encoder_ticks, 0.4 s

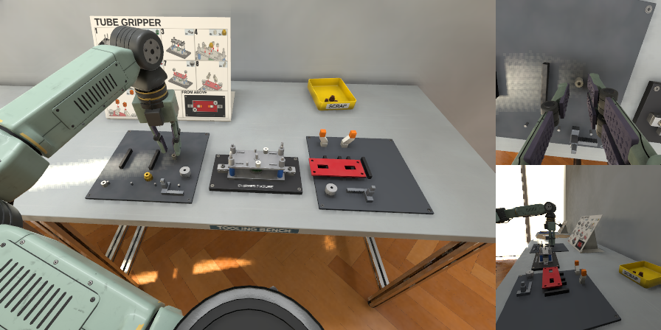R joints -75 101 79 98 77 99 -31, 688 211 904, 0 0 -100, 11 -99 0, 24. Torso joints 590. Base. Camera 236 1 1319, 68 1 -73, 1 -100 0
1198,3202,2949,3159,2925,3173,1690,24,590,0,0,2048

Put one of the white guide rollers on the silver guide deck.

1197,3189,2962,3169,2939,3161,1704,17,590,0,0,2048
